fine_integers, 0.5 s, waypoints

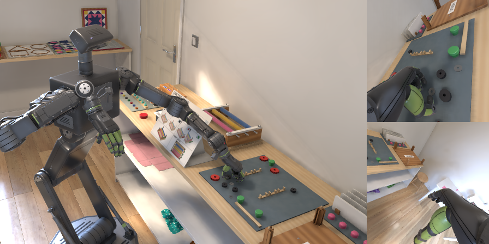R 401 -270 1172, 0 0 -100, 100 -8 0, 96, tips 15 -12 123, 21 106 124, 4 106 125, -13 107 122, -28 104 102. L 685 274 821, -1 -1 -100, -97 -26 1, 19, tips 17 -23 107, 17 -71 108, 6 -44 74, -10 -41 66, -22 -39 60. Base. Camera 1207 -1142 1857, -45 78 -44, 85 52 6
40104,-27013,117180,23072,21277,-11,9600,1497,-1206,12306,2110,10566,12424,396,10634,12532,-1253,10670,12162,-2814,10437,10222,68529,27399,82139,24814,-19105,17,1893,1712,-2329,10661,1716,-7064,10758,641,-4379,7436,-955,-4058,6600,-2158,-3925,5976,0,0,0

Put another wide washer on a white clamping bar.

40140,-27015,117154,23062,21269,-15,9600,1492,-1200,12307,2112,10562,12425,393,10631,12533,-1256,10666,12164,-2816,10434,10224,68667,27768,81538,24822,-19104,25,1880,1711,-2310,10661,1718,-7069,10754,643,-4380,7446,-955,-4058,6606,-2139,-3846,5913,3,5,0
